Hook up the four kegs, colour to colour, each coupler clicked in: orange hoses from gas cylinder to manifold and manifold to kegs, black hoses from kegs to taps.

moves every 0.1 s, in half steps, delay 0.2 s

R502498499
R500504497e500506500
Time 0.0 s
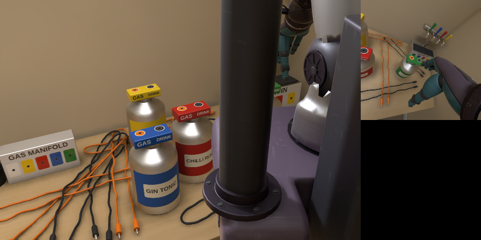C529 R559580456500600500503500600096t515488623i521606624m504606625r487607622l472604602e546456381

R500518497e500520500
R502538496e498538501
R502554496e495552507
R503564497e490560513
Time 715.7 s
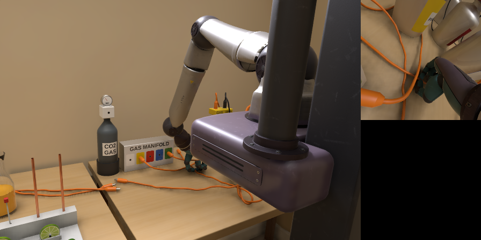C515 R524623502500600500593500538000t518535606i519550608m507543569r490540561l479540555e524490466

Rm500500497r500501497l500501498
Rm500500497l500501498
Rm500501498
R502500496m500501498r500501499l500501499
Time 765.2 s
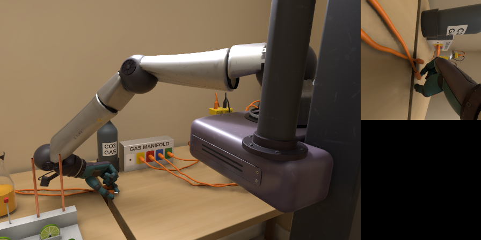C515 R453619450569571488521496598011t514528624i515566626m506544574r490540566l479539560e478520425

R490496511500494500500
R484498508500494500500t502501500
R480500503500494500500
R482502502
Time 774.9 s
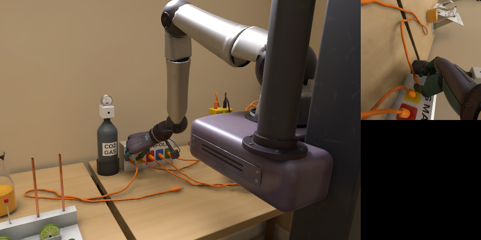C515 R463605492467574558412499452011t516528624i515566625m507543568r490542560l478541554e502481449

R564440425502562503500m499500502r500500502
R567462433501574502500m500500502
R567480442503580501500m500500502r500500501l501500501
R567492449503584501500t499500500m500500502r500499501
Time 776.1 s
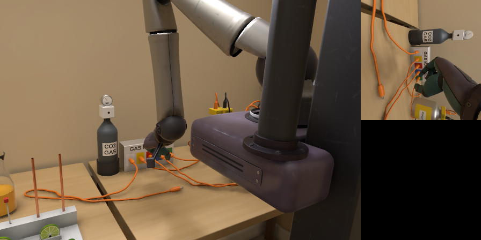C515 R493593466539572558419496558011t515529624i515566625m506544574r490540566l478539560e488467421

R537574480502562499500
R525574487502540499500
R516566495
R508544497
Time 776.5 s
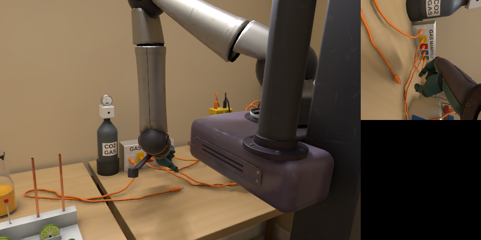C515 R502603460561571535453496588011t515529624i515566625m506544574r490540566l478539560e482479422

hold
hold
R503502501498500501500
R503500501
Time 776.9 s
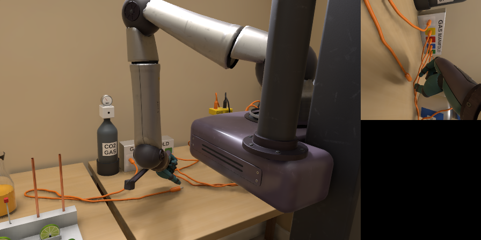C515 R503610460563570532458496591011t515529624i515566625m506544574r490540566l478539560e480485423

hold
hold
hold
R503506501
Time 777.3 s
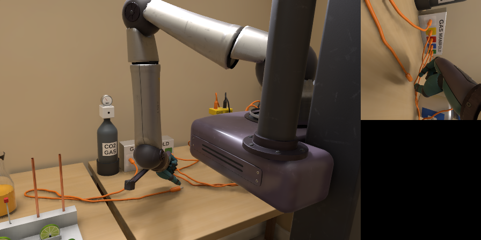C515 R503610460563571532458496591011t515529624i515566625m506544574r490540566l478539560e481485423

R505512504
R506522506
R504526507499500498500
R503528505
R504530502
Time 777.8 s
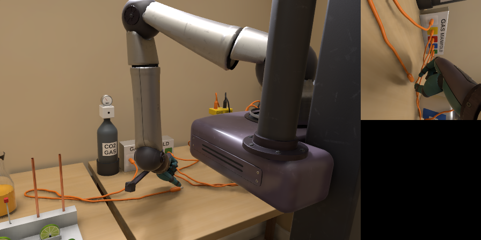C515 R504613460563571532458496591011t515529624i515566625m506544574r490540566l478539560e480486423

R503528501
R504524500
R502518499
R502512499
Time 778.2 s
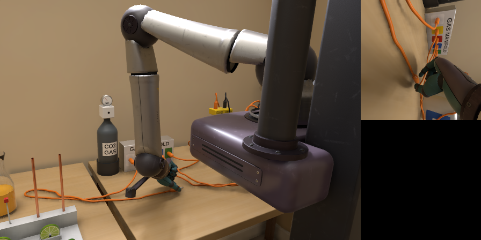C515 R504617461564570531458497591011t515529624i515566625m506544574r490540566l478539560e479491424

R502508499
hold
hold
Rt502500500
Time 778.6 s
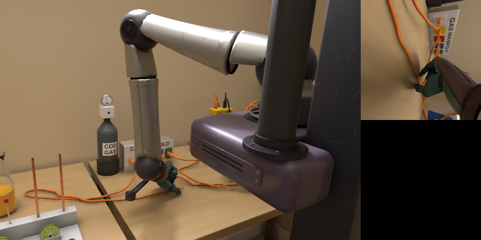C515 R504619461564570531458497591011t513529624i515566625m506544574r490540566l478539560e479494424

Rt502505499i501495499m500500499r500500499l501500499
Rt503510498i502490498m500500497r500500497l501500497
Rt503518495i503483495
R503500498t504525491i504475490m500500497r500500497
R503500498t504523490i505475489m500500497r500500497l501500497
Rt504523491i505475489m500500497
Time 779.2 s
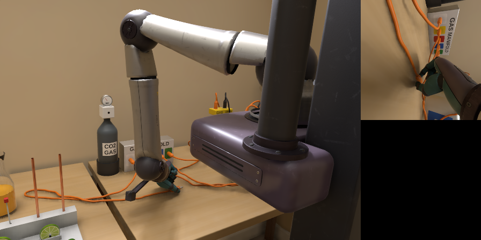C515 R504619461564570531458497591002t514536623i516561624m507544571r490540563l479539557e479494425

Ri505475489m500500497r500500497
Rm500500497r500501497l500500498
Rt504523490m500500497
hold
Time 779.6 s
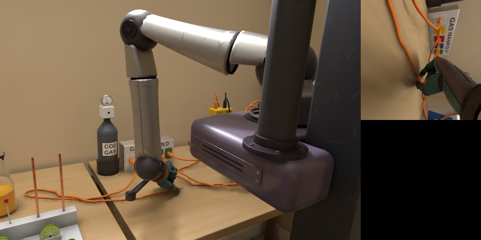C515 R504619461564570531458497591001t514536623i516560624m507544567r490540559l479539554e479494424

Rm500500497r500501498l500501499
hold
hold
R502474499t503523490m500501499r499501499l500501499
R498446501501498502500
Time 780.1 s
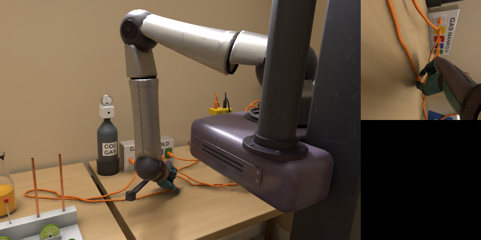C515 R504619461564570531458497591001t514536623i516561624m507544564r490541557l479540552e479494424

R489408502501490502500t503520492i504478491l500501499
R478384499502480503500t502512496i503485495r500501499l500501499
R464374499505464504500t501507498i502490497
R452376499506450506500
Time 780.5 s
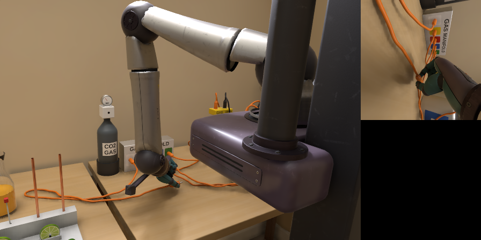C515 R503613461563571532457497590002t514536623i516561624m507545563r490542556l478541551e480487424

R443388500506436506500t501510497i501488496
R439400500505430508500t502514495i502485495
R436412500505426508500t502517494i502483494
R433418502505424511500t503519492i504480492
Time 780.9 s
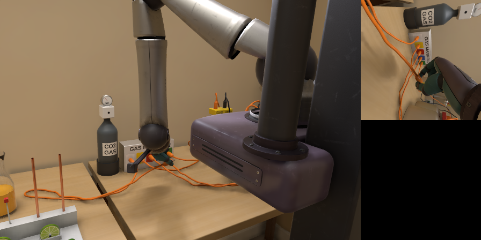C515 R495593462551571548437493577003t514535623i516561625m507545563r490543556l478542551e486468417

R432424505505424511500t503522491i504478490
R432426507503422512500t504525490i505476489
R431430510500422512500t503524490i503475488
R431434514498422513500i505476489
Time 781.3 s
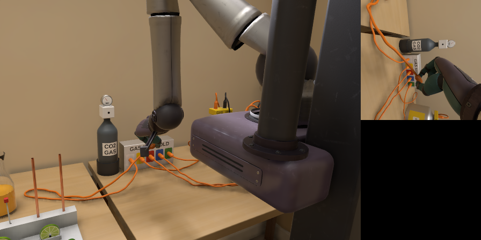C515 R481578463519571567409487540002t514536623i517560625m507545563r490543556l478542551e496453415

R429438518498422513500
R429442525496422512500
R427446534496422512500
R426452544495424510500
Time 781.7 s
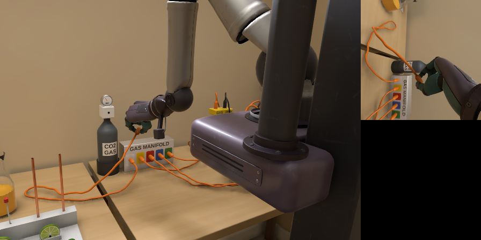C515 R468567465484572568402481498002t514536623i516560624m507545563r490543556l478542551e508446422

R429466556495434508500
R435480566496448505500
R449496565498466504500
R461504555
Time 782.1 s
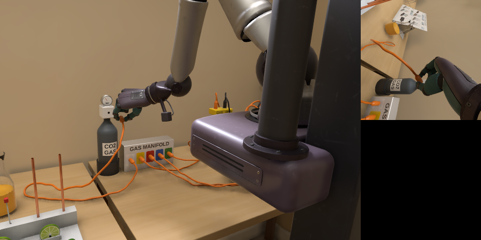C515 R455561470458572556410476464002t514536623i516560624m507545563r490543556l478542551e515445429

R477504535
Rt504521491i504479491
Rt503513495i502487495
Rt503509497i502491497
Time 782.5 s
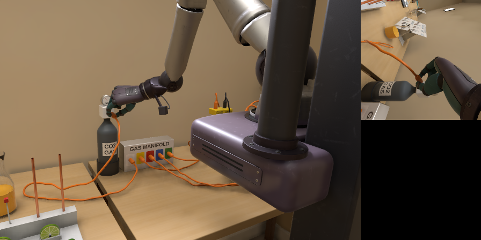C515 R447561480449572548417474451002t514536623i516560624m507545563r490543556l478542551e515451436

hold
hold
hold
hold
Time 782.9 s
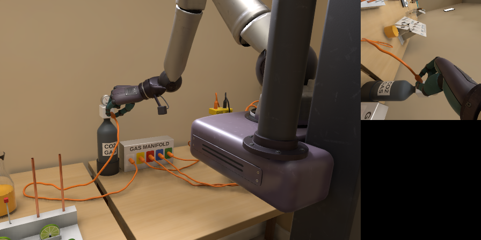C515 R447561480449572548417474451003t515535623i516561625m507545563r490543556l478542551e515451436

hold
hold
hold
hold
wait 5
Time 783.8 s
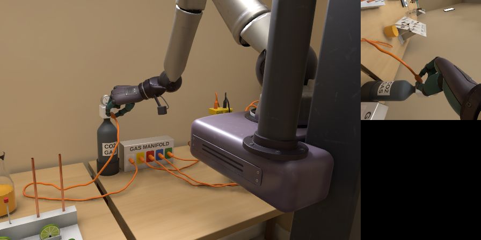C515 R447561480449572548417474451003t515535623i516561625m507545563r490543556l478542551e515451436

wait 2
R499500503494500499500
R498500508490500495500
R496500512489500493500
R495500515488500491500
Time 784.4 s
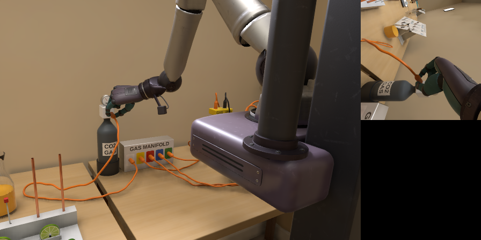C515 R447561480450572547417474451003t515535623i516561625m507545563r490543556l478542551e515451436

R497500514489500493500
R495498515
R496498512
R494498513
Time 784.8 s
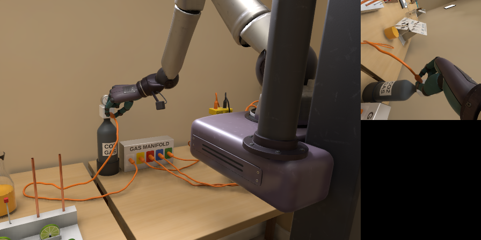C515 R446561483453577542416474453003t515535623i516561625m507545563r490543556l478542551e515451436

R494500513
R494498513
hold
hold
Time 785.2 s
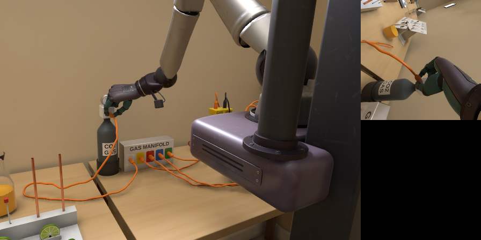C515 R444561485453578541415474453003t515535623i516561625m507545563r490543556l478542551e514452437

R501498502500500500500t501511497i501489496
Rt501514496i501486495
Rt501517494i502483494
Rt502520492i503481492
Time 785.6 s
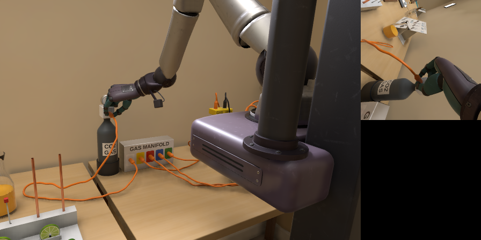C515 R444561485453578541416474453003t515535623i516560624m507545563r490543556l478542551e514453438

Rt503524489i505476489
R501496506t503526489i505474488
R501494509
R498494513t503525489
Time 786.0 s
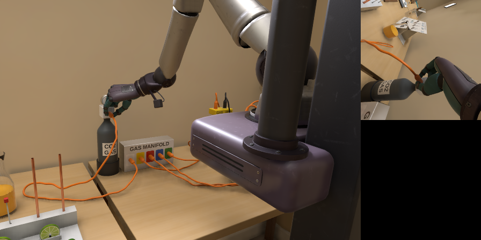C515 R444561485453578541416474453002t515536623i516560624m507545563r490543556l478542551e514453438

R498494515
R498496515
R497496518
R494496520
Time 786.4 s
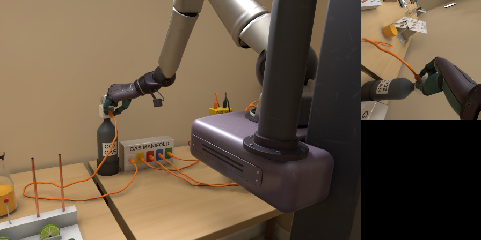C515 R443561487453578541416474453002t516536623i516560624m507545563r490543556l478542551e514453438

R493496523
hold
hold
hold
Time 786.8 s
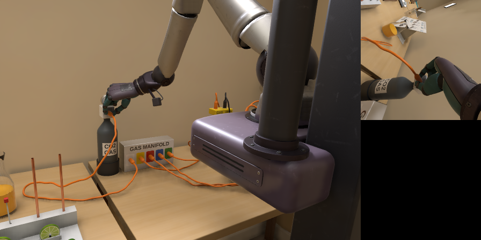C515 R443561488453579540416474453002t517536623i516560624m507545563r490543556l478542551e514454439

R500498512t501520491i503479491
R503498508t500508497i501492497
R503496505t500499500i500501500
R506496501t500497500i501503500
R508498495
R511494491
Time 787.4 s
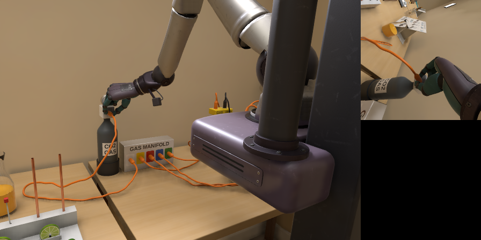C515 R443561488453578541416474453003t518535623i516562625m507545563r490543556l478542551e514454439

R519476481
R529452470
R540426451i500498500
R551410431t499497501m500499504r500499504l500499503
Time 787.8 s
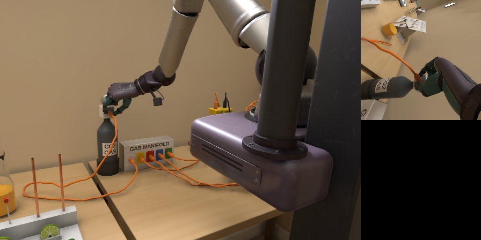C515 R444560488453578541415474453007t518533623i517564625m507545563r490543556l478542551e515453438

R559404405t498497501i499501501m500499506
R561406389t498497501r500498507l501498506
R558416389m499501505l501499503
R553428399t499498500i499501500m499501504r500500504
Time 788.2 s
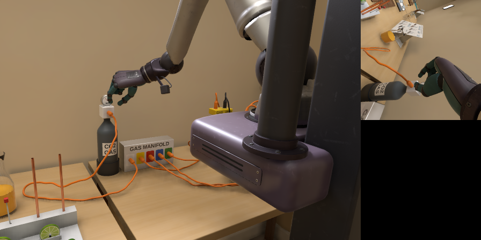C515 R451547478453578541415474453008t517531624i516563625m507544566r490542559l478541553e522441427

R543442421r500500502l500500502
R532454442t499499500m500500502r500500502
R521470466m500500502
Rr500500502l500500502
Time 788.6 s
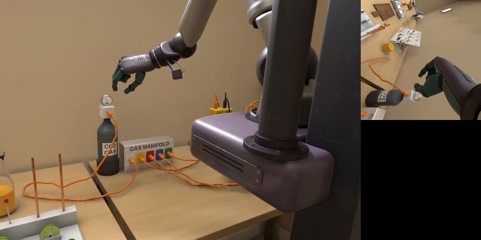C515 R459534461453578542415474453011t515529624i515565625m506544571r490541564l479540556e534429411

Rm500500502
hold
Rm500499501l501500501
hold
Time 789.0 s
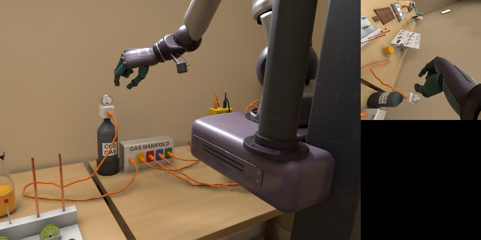C515 R461531457453578541415474453012t515528624i515565625m506544573r490541566l478539559e538427406

B497500500
B487500500
B473500500
B459499500
B448499500
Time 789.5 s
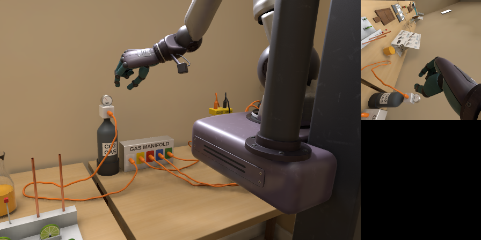C515 R462531455453579541415474453011t515528624i515565625m506543574r490541566l479539560e539427405

B441499500
B438499500
B438499500
B442499500
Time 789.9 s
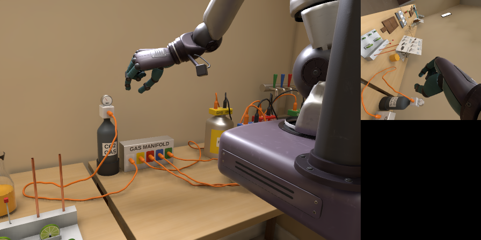C515 R475531435453578541416474453011t515528624i515565625m506543574r490541566l479539560e550427387

B450500500
B461500500
B474500500
B489500500
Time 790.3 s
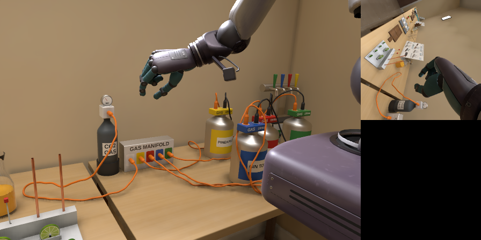C515 R487531415453578541416474453011t515528624i515565625m506543574r490541566l479539560e562427366

hold
hold
hold
hold
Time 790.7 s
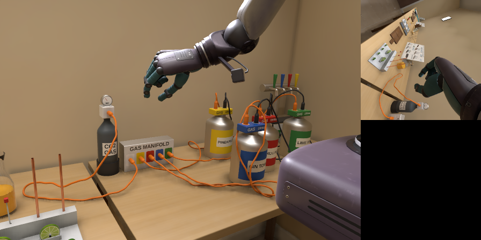C515 R488531411453578541415474453011t515528624i515565625m506543574r490541566l479539560e566427361

hold
hold
hold
hold
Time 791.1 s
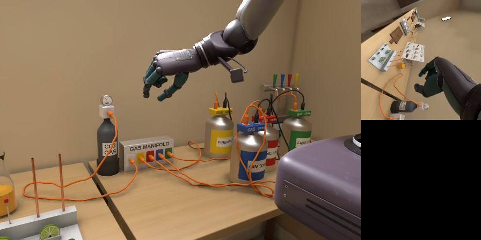C515 R488531411453578541415474453011t515528624i515565625m506543574r490541566l479539560e566427361

hold
hold
hold
hold
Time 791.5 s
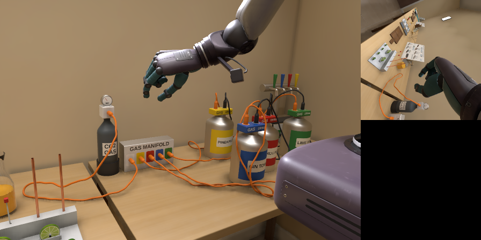C515 R488531411453578541415474453011t515528624i515565625m506543574r490541566l479539560e566427361

hold
hold
hold
hold
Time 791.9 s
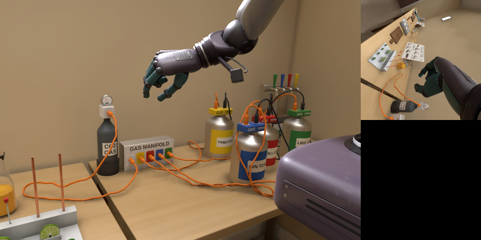C515 R488531411453578541415474453011t515528624i515565625m506543574r490541566l479539560e566427361

done
